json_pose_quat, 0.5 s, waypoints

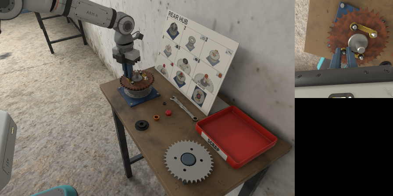R 673 152 98, -1 0 -100, 55 -83 -1, 12. Base. Camera 498 -594 605, 25 72 -65, 93 -36 -4
{"arm": {"position": [0.673, 0.152, 0.098], "rotation": [0.002, -0.958, -0.288, 0.004], "gripper": 0.012}, "base": [0.000, 0.000, 0.000]}

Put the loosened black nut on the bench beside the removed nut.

{"arm": {"position": [0.669, 0.154, 0.098], "rotation": [0.002, -0.622, -0.783, 0.001], "gripper": 0.009}}
